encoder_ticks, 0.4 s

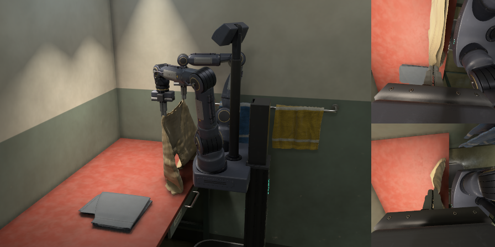R joints -9 -8 7 102 -18 91 -73, 314 -234 1229, 0 0 -100, -100 1 0, 2. L joints -60 2 -25 100 -15 90 126, 316 125 1229, -1 0 -100, -100 1 1, 2. Torso joints 583. Base. Camera -292 1799 1768, 27 -91 -32, -96 -28 -2
1949,1959,2133,3210,1842,3088,1218,2,1369,2068,1762,3191,1872,3072,3481,2,583,0,0,2048

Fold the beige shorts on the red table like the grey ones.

1971,2049,2107,3223,1822,2973,1206,1,1437,2156,1725,3203,1891,2949,3399,1,583,0,0,2048
